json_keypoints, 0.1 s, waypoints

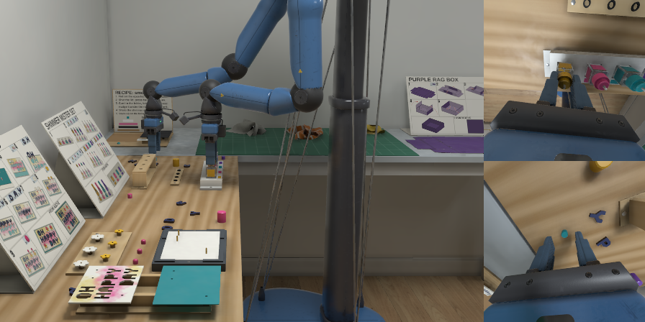R 564 -262 46, 0 0 -100, 17 99 0, 40. L 332 87 88, 0 0 -100, -12 -99 0, 26. Base. Camera 250 1958 536, -1 -97 -23, -100 1 1
{"right": {"points": [563.9, -262.0, 166.0, 559.3, -291.6, 45.9, 569.3, -232.3, 46.0]}, "left": {"points": [332.2, 87.0, 207.9, 329.3, 64.3, 87.9, 334.9, 110.1, 88.0]}, "base": [0.0, 0.0, 0.000]}

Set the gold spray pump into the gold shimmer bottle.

{"right": {"points": [564.5, -261.9, 166.1, 559.7, -291.6, 46.1, 569.9, -232.3, 46.1]}, "left": {"points": [331.7, 87.6, 206.9, 327.3, 68.7, 86.8, 335.9, 107.0, 86.9]}, "base": [0.2, -0.6, 0.000]}
